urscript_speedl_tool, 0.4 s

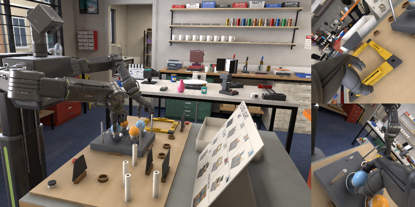R -163 371 958, 0 100 -1, 3 1 100, 38, tips 12 14 104, 20 64 105, 6 64 105, -8 34 54, -18 33 48. L -51 419 1270, 0 100 0, -97 0 26, 50, tips 12 -8 104, 20 -70 105, 5 -70 105, -8 -34 56, -18 -32 50. Base. Camera 476, 1 26 97, 100 -3 0

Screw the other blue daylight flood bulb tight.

speedl(in_tool([0.002, -0.002, 0.003, 0.02, 0.01, 1.61]), a=5) # right
rq_move(183) # right
set_thumb([0.000, 0.000, 0.000]) # right
set_index([0.000, -0.003, -0.001]) # right
set_middle([0.000, 0.000, 0.000]) # right
set_ring([0.000, 0.000, -0.007]) # right
set_little([0.000, 0.003, -0.003]) # right
speedl(in_tool([0.001, 0.000, 0.000, 0.00, 0.00, 0.00]), a=5) # left
rq_move(98) # left
set_thumb([0.000, 0.000, 0.000]) # left
set_index([0.000, 0.000, 0.000]) # left
set_middle([0.000, 0.000, 0.000]) # left
set_ring([0.000, 0.000, 0.000]) # left
set_little([0.000, 0.000, 0.000]) # left
set_base([0.000, 0.000, 0.000])
